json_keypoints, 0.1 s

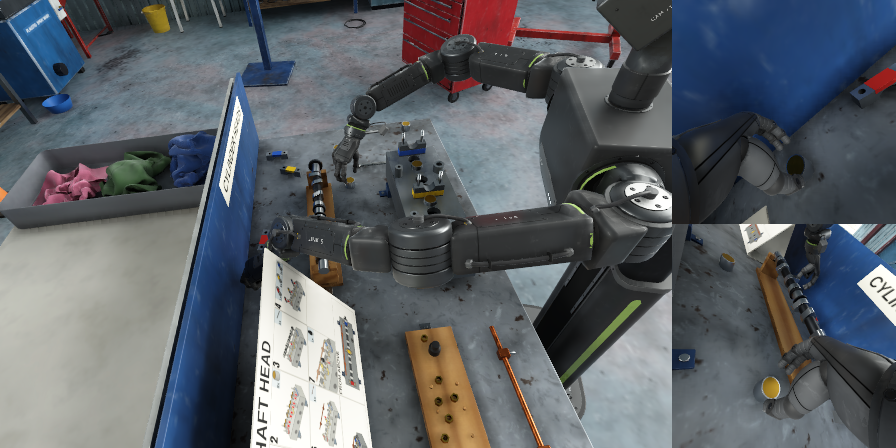R 597 -190 48, 0 1 -100, 46 89 0, 43, tips 13 11 105, 20 67 106, 5 67 105, -8 34 56, -18 33 50. L 721 222 44, 0 0 -100, -95 -31 0, 43, tips 13 -12 105, 20 -67 106, 5 -67 105, -9 -34 55, -18 -32 50. Base. Camera 380 662 773, 21 -65 -73, -97 -22 -9
{"right": {"points": [597.9, -190.9, 167.9, 583.0, -218.4, 47.8, 611.9, -162.1, 48.0], "thumb": [12.8, 11.1, 104.6], "index": [19.7, 67.1, 105.7], "middle": [4.9, 66.8, 105.2], "ring": [-8.0, 33.7, 55.5], "little": [-17.9, 33.0, 50.3]}, "left": {"points": [721.0, 222.3, 164.4, 691.4, 212.8, 44.3, 751.0, 231.9, 44.5], "thumb": [12.8, -11.8, 104.5], "index": [19.9, -66.9, 105.5], "middle": [5.3, -67.2, 105.2], "ring": [-8.5, -33.9, 55.1], "little": [-17.7, -32.4, 49.8]}, "base": [0.0, 0.0, 0.000]}

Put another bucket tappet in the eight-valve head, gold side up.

{"right": {"points": [598.3, -190.6, 163.8, 583.9, -218.5, 43.7, 612.8, -161.8, 43.9], "thumb": [12.1, 10.7, 104.6], "index": [19.8, 67.0, 105.7], "ring": [-8.1, 33.5, 55.0], "little": [-17.8, 33.0, 50.4]}, "left": {"points": [721.0, 222.4, 164.4, 691.2, 212.6, 44.4, 751.1, 231.9, 44.5], "thumb": [12.8, -11.6, 104.5], "index": [19.9, -67.1, 105.5], "middle": [5.3, -67.5, 105.2], "ring": [-8.6, -33.9, 54.9], "little": [-17.7, -32.8, 49.5]}, "base": [0.1, -0.1, 0.000]}
